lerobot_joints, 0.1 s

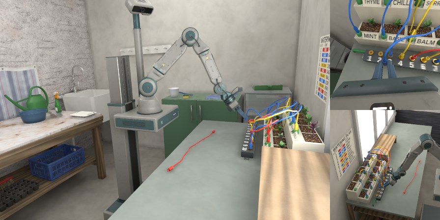R joints -28 39 -9 119 0 -17 10, 608 187 106, 63 16 -76, 24 -97 -1, 13. Torso joints 521. Base. Camera 718 -1151 472, -42 88 -23, 91 42 -6
{"j1.pos": -27.8, "j2.pos": 38.8, "j3.pos": -9.0, "j4.pos": 119.0, "j5.pos": -0.5, "j6.pos": -17.4, "j7.pos": 9.5, "grip.pos": 12, "t1.pos": 520.8, "forward.pos": 0.0, "left.pos": 0.0, "turn_left.pos": 0.0}

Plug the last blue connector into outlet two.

{"j1.pos": -35.1, "j2.pos": 45.3, "j3.pos": -13.9, "j4.pos": 115.9, "j5.pos": 7.8, "j6.pos": -27.4, "j7.pos": 9.4, "grip.pos": 0, "t1.pos": 520.8, "forward.pos": 0.0, "left.pos": 0.1, "turn_left.pos": 0.0}
